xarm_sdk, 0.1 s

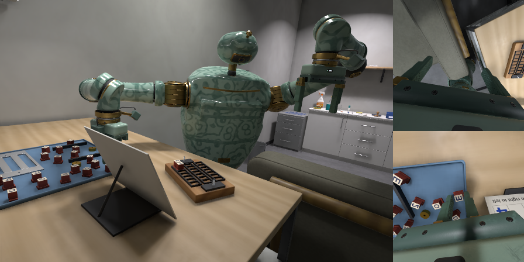R 434 -454 39, -1 0 -100, 70 72 -1, 25. L 512 142 231, 0 0 -100, 0 -100 0, 110. Base. Camera 1079 -331 301, -95 20 -24, 19 98 6
right.set_servo_cartesian([433.8, -453.6, 39.1, -179.6, -0.2, 135.9])
right.set_gripper_position(190)
left.set_servo_cartesian([512.3, 142.4, 231.2, -180.0, 0.1, 0.0])
left.set_gripper_position(850)
base.move(0.0, 0.0, 0.0)

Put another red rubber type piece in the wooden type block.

right.set_servo_cartesian([434.4, -453.8, 31.0, -179.6, -0.2, 135.9])
